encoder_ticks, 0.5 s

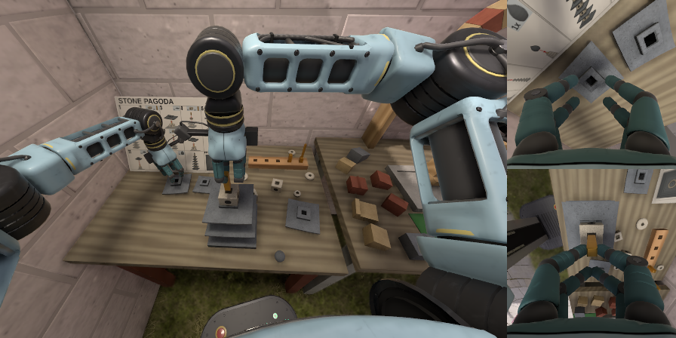R joints 119 25 -93 106 116 -92 96, 383 -32 965, 2 -1 -100, 96 -27 2, 8, tips 18 -11 131, 19 13 131, -19 6 128, -19 -5 128. L joints 92 23 -103 56 -82 81 -111, 606 179 777, 0 0 -100, -80 -60 0, 36, tips 19 26 131, 19 -26 131, -19 -26 131, -19 26 131. Torso joints 553. Base. Camera 132 -18 1252, 66 -16 -73, -23 -97 0
3396,2331,989,3249,3368,1002,3143,8,18,-11,131,19,13,131,-19,6,128,-19,-5,128,3092,2304,879,2680,1117,2968,783,36,19,26,131,19,-26,131,-19,-26,131,-19,26,131,553,0,0,2048

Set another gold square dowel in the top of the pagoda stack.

3386,2333,980,3255,3362,1014,3156,0,18,-1,127,19,-5,122,-19,-3,123,-19,5,123,3092,2304,879,2680,1117,2968,783,36,19,27,131,19,-26,131,-19,-26,131,-19,26,131,553,0,0,2048
